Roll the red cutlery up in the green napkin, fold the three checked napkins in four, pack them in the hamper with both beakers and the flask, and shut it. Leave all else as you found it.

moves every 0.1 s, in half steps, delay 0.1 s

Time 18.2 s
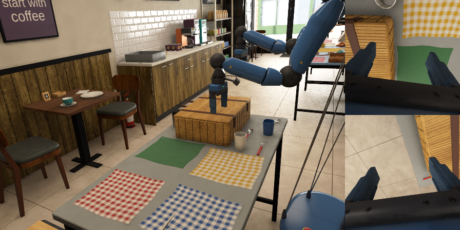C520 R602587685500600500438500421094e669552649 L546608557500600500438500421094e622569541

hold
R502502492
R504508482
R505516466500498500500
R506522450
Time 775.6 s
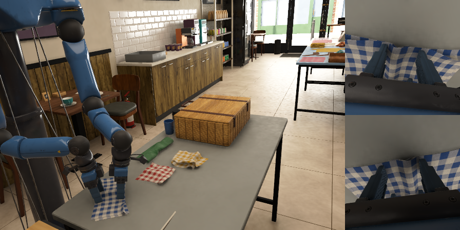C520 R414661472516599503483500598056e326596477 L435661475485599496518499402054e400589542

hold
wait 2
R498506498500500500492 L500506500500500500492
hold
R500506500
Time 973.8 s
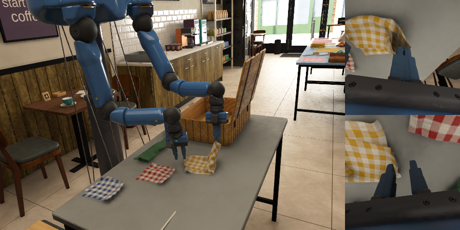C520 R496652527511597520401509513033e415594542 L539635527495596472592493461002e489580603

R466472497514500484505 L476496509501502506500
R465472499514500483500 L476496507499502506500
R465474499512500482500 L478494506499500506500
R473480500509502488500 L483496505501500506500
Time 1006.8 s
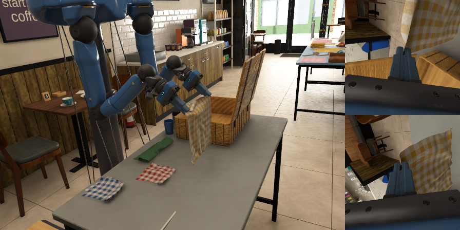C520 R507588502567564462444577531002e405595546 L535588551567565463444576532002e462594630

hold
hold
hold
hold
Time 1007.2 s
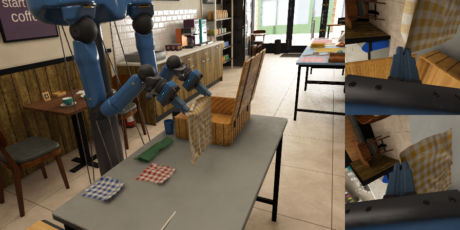C520 R507588502567564462444577531002e405595546 L535588551567565463444576532002e462594630

hold
hold
R492502500500494502500 L482502506500494500500
R484506501502488502500 L465506513500488502500
R477508501502484502500 L451510518500484502500
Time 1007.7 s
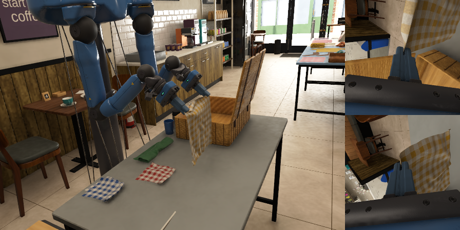C520 R506589502567565464442576530002e405595546 L532589552568565465443576530002e461594631

R475510503502482502500 L443510521501480504500
R474510505501482504500 L439512520501480504500
R477510503499480504500 L441512518501480504500
R477512503501480504500 L441512518501480504500
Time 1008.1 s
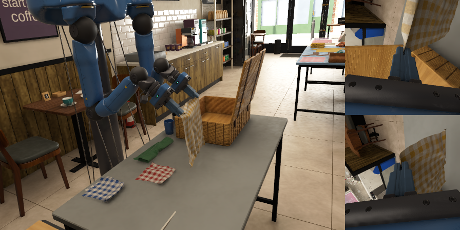C520 R501591503570567475437575522002e400595548 L520591556570567475437575522002e457595635

R476512505501482504500 L441512518501480504500
R476512507501480504500 L441512518503480505500
R476514505501480504500 L439512518503480505500
R481516504501482504500 L444516515501482504500
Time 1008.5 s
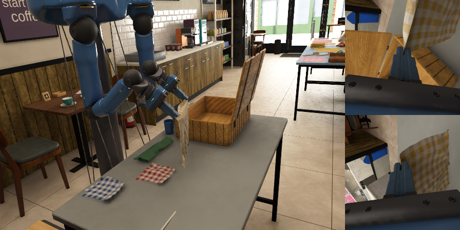C520 R496593504571569486432572513002e398595550 L507594561571569486432573513002e456595636

R487520503501486504500 L457520511501484506500
R496526501501492506500 L480524508503490507500
R506528499501496506500 L501528504501496506500
R519526498499498506500 L516526501501498506500
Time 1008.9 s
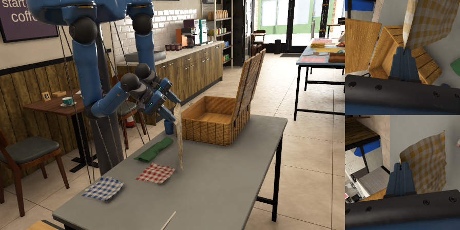C520 R493598505569572494429570507002e397595551 L499598563569572494429570507002e455595636

R526520495499500506500 L527522500501500506500
R532516494499502506500 L533518499501500506500
R534514495499502506500 L535514499501500506500
R536514495501502506500 L537514500501500506500
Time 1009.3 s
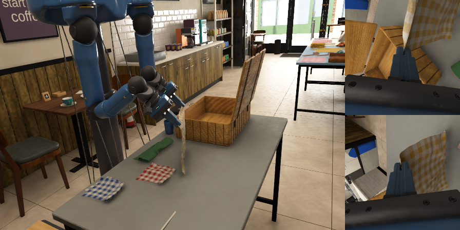C520 R499603504566575494426566506002e400595548 L505603562566575494425566506002e456595636

R536518495501502506500 L537518498501500506500
R536520495498500508500 L537522498501500506500
R536522493498502508500 L537524498500500508500
R538526494500502508500 L539526500500500508500
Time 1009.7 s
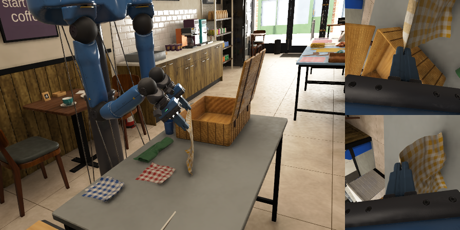C520 R507607503562578495422562507002e407595544 L512607561562578495422562506002e457595635

R538528494500502508500 L539526500502500509500
R536526495500500508500 L537528498502500509500
R536526495500500510500 L537528498500500508500
R536526493498502510500 L537526500500502508500
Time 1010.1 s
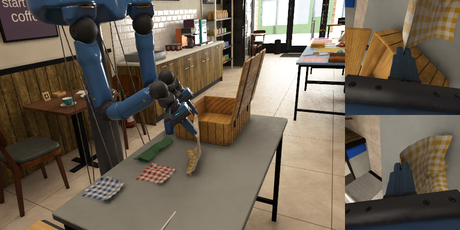C520 R515614503557582496418557507002e414594540 L520613561557582495418557507002e459595632

R538526496498502508500 L539526500500502508500
R538526496500502508500 L539528500500500510500
R536526495500502508500 L539528498500500508500
R536526493498500508500 L537528498502500509500
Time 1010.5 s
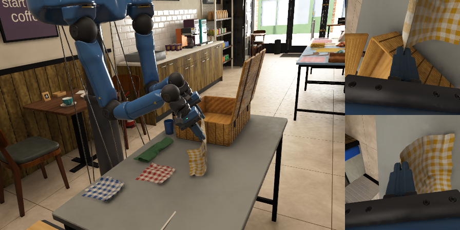C520 R523620502551586496415551508002e422593537 L528620560551586495414551507002e461594630

R536526493498500510500 L537526498502500509500
R536526495500502510500 L539526500500500508500
R536526495500502508500 L537526500500500508500
R531520496499502506500 L531522500500500508500
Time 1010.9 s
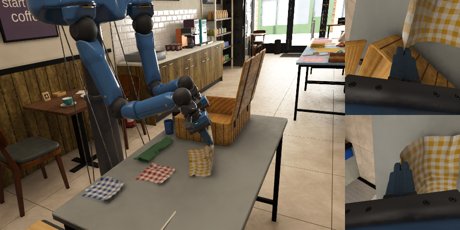C520 R530626501545589497411545508002e431590534 L536626559545589496411545508002e465593626

R523514497499502506500 L524516501
R511508496 L514508501500500502500
hold
R500498498498500500500
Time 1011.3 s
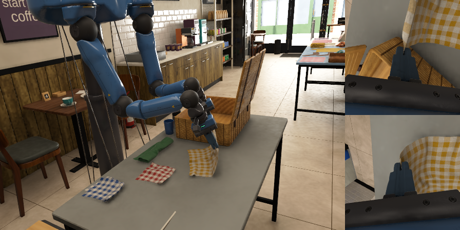C520 R535629501542591497410542509002e436588533 L540629559542591496410542508002e468593624

hold
hold
R494508499 L493508503
R484516499498500500500 L483516503
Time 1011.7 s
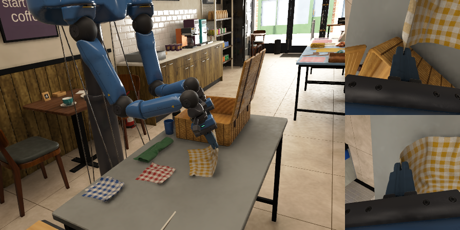C520 R534629501542591497410543508002e437588533 L540629559542591496410543507002e468593624

R478520499498498500500 L475522503500498500500
R474522499 L469524504500496500500
R470524498498498498500 L467524503500498498500
R469522500 L465522503500498498500
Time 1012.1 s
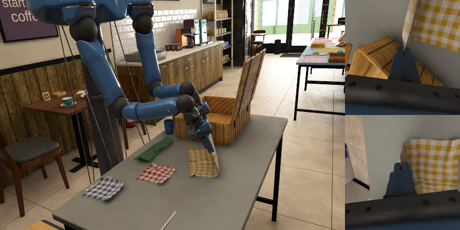C520 R529634501543590497410543507002e432589534 L534634559543590497410543506002e465593626

R469522500498498498500 L465522503500496498500
R471522500498498498500 L465522503
R471522500498498498500 L467524503500498498500
R471522500498498498500 L467524503
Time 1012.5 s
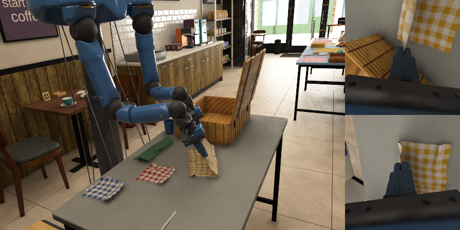C520 R523639501545589498411545505002e425592536 L526639559544590498410544504002e462594630

R473522500498498498500 L469524504500498498500
R475522501498498498500 L471524502498498498500
R478524499498498498500 L473526502498498498500
R480526500500498498500 L475526501500498498500
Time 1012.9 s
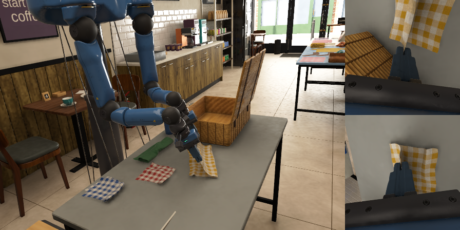C520 R517644501546589498411546503002e419593538 L519644560546589498411546503002e459595633

R480526500500498498500 L475526501500498498500
R482524500498498498500 L475526501500498498500
R482526500498498498500 L477526501500498498500
R484524501500498498500 L479526502500498498500
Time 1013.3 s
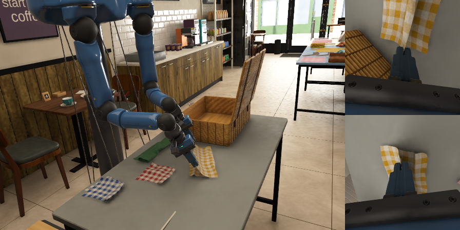C520 R513650502548588499412548501002e415594540 L513650559548588500412548501002e458595635

R485522501500498498500 L481524502498498498500
R487522501 L485522501
R490520500498498498500 L488520499500498500500
R492518498 L488518499500496498500
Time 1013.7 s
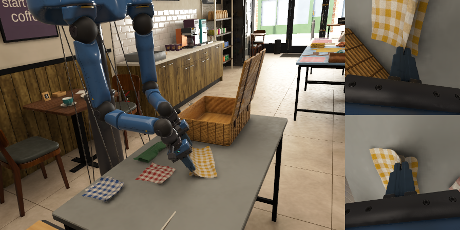C520 R509655502549587500413549500002e412595541 L510655560549587500413549500002e457595636

R494518501 L490516500
R494516501500500498500 L492516500
hold
R498502500
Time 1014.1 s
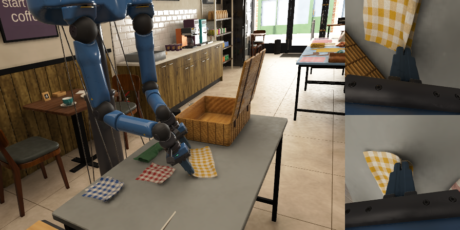C520 R508659502550586500414550500002e411595542 L508659560550587501413550499002e457595635

hold
hold
R500504500 L498504502
R500506500500498500510 L498508502500500500510
R502502500 L502504500
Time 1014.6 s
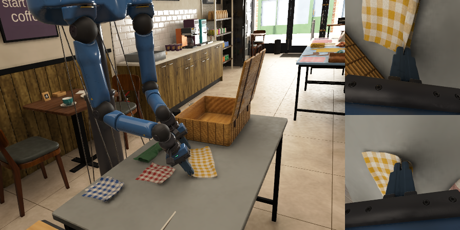C520 R508659502550586501414550499002e411595542 L507659560550587500413550499002e457595635

R506496499500500500520 L508496500500500500520
R510494500 L510492500
R508496502 L508494500
R502490500 L502490498
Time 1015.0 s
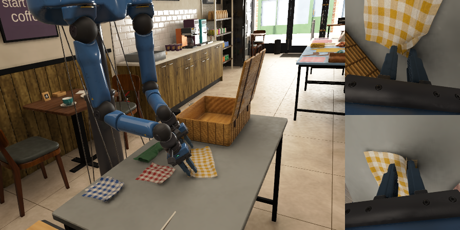C520 R510659502550586501414550499022e412595541 L509659560550587501413550499022e457595635

R496484499 L494484499
R490476500 L487476501
R484466501 L485466501
R482460500 L482460500
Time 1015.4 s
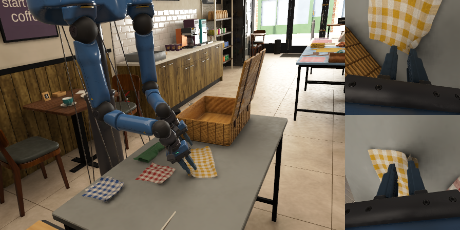C520 R508654502550586501414550499022e411595542 L507654560550587500413550499022e457595636

R482458500 L482458500
R485466501 L486466499
R490478500 L490478500
R494490499 L496488499
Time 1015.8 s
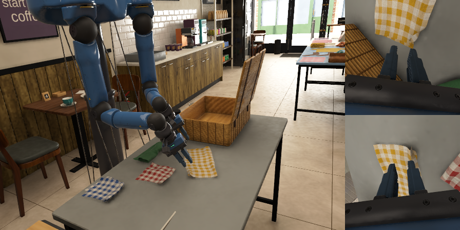C520 R505646502550586501414550499022e407595544 L504646560550587500413550499022e456595637

R498496500
L500500500
hold
hold
R500498500500502502500 L500498498504508501500
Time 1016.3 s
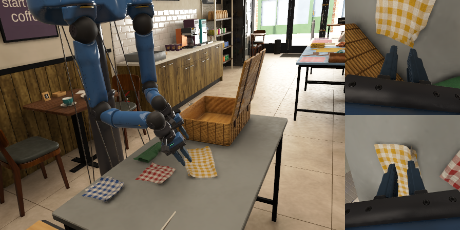C520 R504646502550586501414550499022e407595544 L504646560550587500413550499022e456595637

R498498502502504502500 L503496497506516501503
R498496502503504503500 L504494493507524504500
R496496501503504503503 L504494493507528504505
R496496501503506503500 L506492493509530504500
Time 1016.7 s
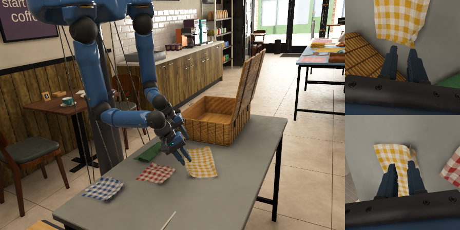C520 R504645502549587501413549502022e407595544 L504645558548588498413548513022e456595637

R493496503505508505505 L506492493509532504500
R493492503507510506500 L504492491509532504500
R493492503507510506506 L504494493509532504503
R493494503505508505500 L504492493509532504500
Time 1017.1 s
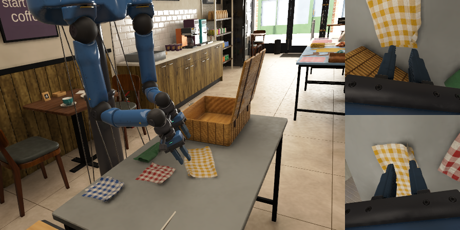C520 R502644502546589502411545510028e407595544 L505643557544589493418544537030e456595638

R493494503505508505500 L503492495509532504500
R493492503507510506500 L504494493509532504500
R493492505507510506503 L504494493509532504504
R493492503507508506500 L504492493509530504500
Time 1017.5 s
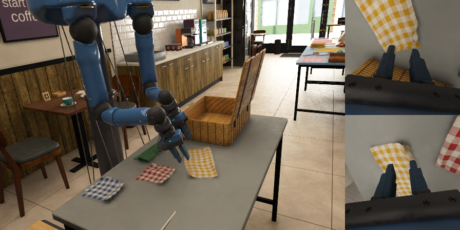C520 R501642503542591503411541518031e408595543 L506642555539591489429538560034e457595637

R493494503507508506500 L503492495509530504500
R493494503507510506500 L504492493509532504500
R493494505507510506503 L506492493509532504503
R493494505505508505500 L504494493509532504500
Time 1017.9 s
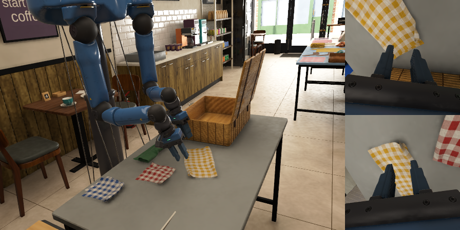C520 R499641504539592505411536527034e409595543 L507640554533593487445531578037e457595635

R493494503505508505500 L503494495509532504500
R493492503507510506500 L505494495510532502500
R495492505507510506503 L506494493508532502504
R495494505505510505500 L506494493508532502500
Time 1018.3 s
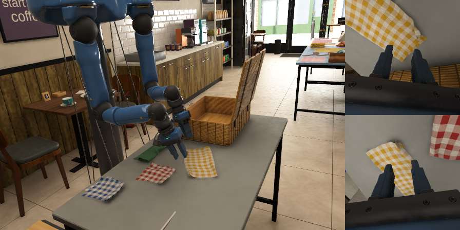C520 R498639505535593506412531535037e409595542 L508639552528595486466524591041e459595633

R495494505505510505500 L506496493508532502500
R495494505505510503500 L508496491508532502500
R495494505505510503503 L508494491508532502503
R495496505505510505500 L508496491508532500500
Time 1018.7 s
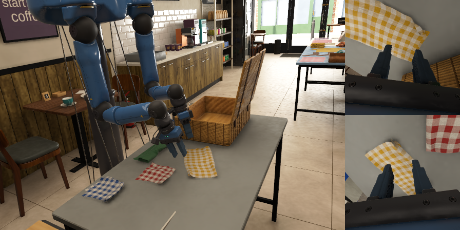C520 R497638506533594508414526544040e410595542 L510638550522596485492517598044e461594629

R495496505505512505500 L510498492508532500500
R494496507503512503500 L510496492508532500500
R494496507503510503503 L510496492506532499503
R496494507505510503500 L510498492506532499500
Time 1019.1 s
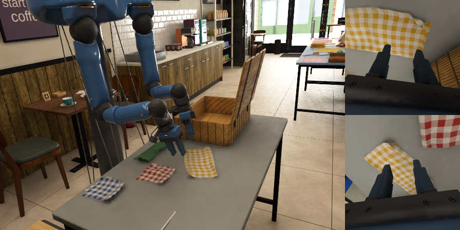C520 R495637507530595508417522552043e410595543 L512637548519597486517511598047e463594626

R496494507505512503500 L510498492506532499500
R496496507503512503500 L510498492506532499500
R496498507503510503503 L510498492507532497503
R496498507503510503500 L510496490507532497500
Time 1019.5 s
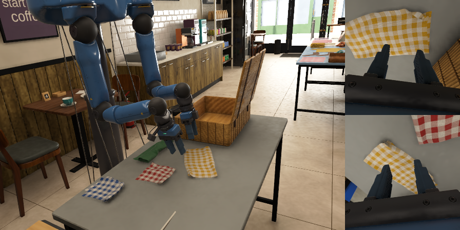C520 R495637509529595508421519559046e409595543 L514637547517598486538507592050e465593624

R496496507503512503500 L510496492506532499500
R498496508503512503500 L510498492506532499500
R498498510503512503504 L510496492506532499503
R498498510503512503500 L510496492506532499500
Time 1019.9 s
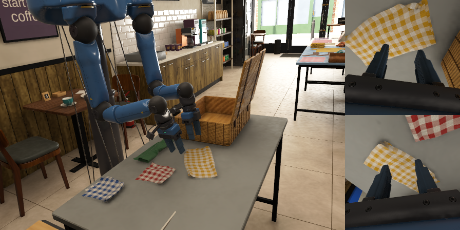C520 R494636510528596509426516566050e409595543 L516636545514598487560502580053e467592620

R498498508502510502500 L510498492506530499500
R497498503502506502500 L505498495504518499500
hold
R500500500
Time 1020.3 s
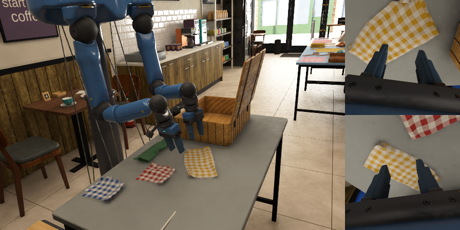C520 R494636511527596508430513571050e409595543 L518636543513599489573499568053e469591618

L500500500500500500500
R500500502500502500500 L500500500500502500500
R499498504500506500500 L505498497502514498500
R498498508502510500503 L509498494506526499503
R498498510502512502500 L510496492508532500500
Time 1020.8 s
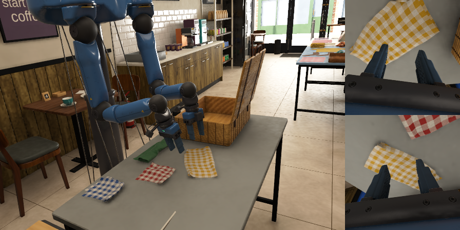C520 R494636512527596508433513573050e409595544 L518636543512599489578497563053e470591617

R498498508502512502504 L510496492506534499504
R500498508503512503500 L510498492506532499500
R500498510503512503505 L510498492506532499500
R500498508502510500500 L510498492506532499500
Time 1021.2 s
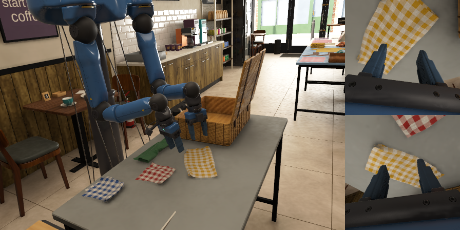C520 R494635514526596507440510579055e408595544 L521636541510599492591494541057e472589613

R500498508502510500500 L510496492504532499500
R500498508502512502500 L510496492504534499500
R502498509502514502503 L508498491504534501503
R504498509502512502500 L508498491502532500500
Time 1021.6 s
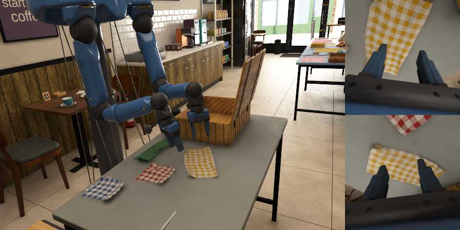C520 R494635516525597506447508584058e408595544 L523635539509599493598492516057e475588610

R504498511502512502500 L506498493502532500504
R502498509504512501500 L506498493502534502500
R502496509504512501500 L506498491502534502500
R504498509502512502500 L506498493500532502500
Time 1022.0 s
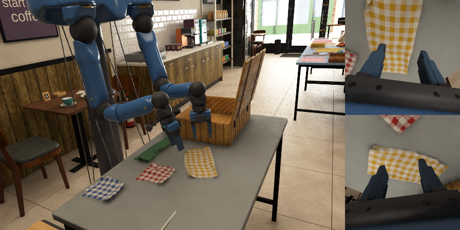C520 R494635518524597506455506589058e408595544 L524635537506600492599494490061e477586608

R506498509502512502503 L504498493500532502500
R506498509502512500500 L504498493499532504500
R507498508502512500504 L504498493499532504503
R509498508502512502500 L504498493499534504500
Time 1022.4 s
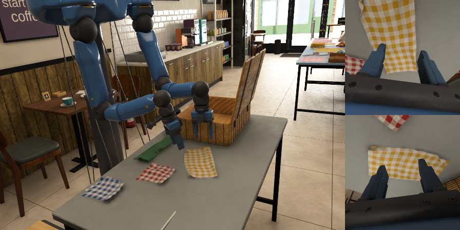C520 R496634520524597505464504593059e409595544 L525634536501600491594496466061e479585606

R508498510502512502500 L504498493500534502500
R508498510502512502500 L506498491500532502500
R510498508500512502500 L504498493499532504500
R510498508500512500500 L504498493499532504500
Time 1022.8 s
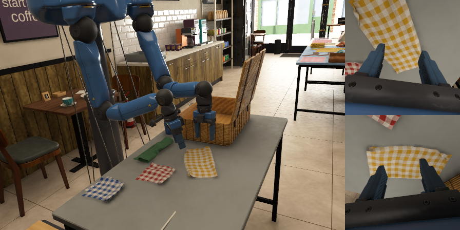C520 R498634522522597503473503596062e410595544 L526634534497600491582498443064e482583604

R510498508502512500503 L504498493499532504500
R512498509502512500500 L504498493499534504500
R512498509502512502500 L504498493497534503500
R512500509500512502500 L504498493498532502500
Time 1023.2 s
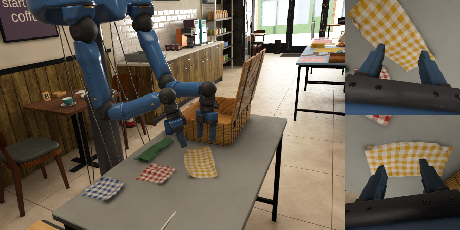C520 R501634524522598502483502599064e413595544 L527634532491599492562499421064e485580600

R512500509500512500500 L503498495500532502503
R512498509502512500500 L503498495499534504500
R512496509502512502500 L505498495499532504500
R512498509502512502500 L506498493500532502500
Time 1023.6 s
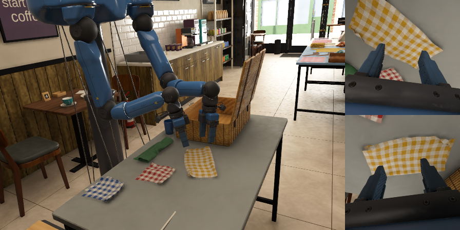C520 R504633526521598500493501600065e416594543 L528634530487599494540500408064e488577598

R512500509500512500503 L506498493500534502500
R512498509500512500500 L503498495499534504500
R510498508502510502500 L503498495499532504500
R509498506502508502500 L505498495499532504500
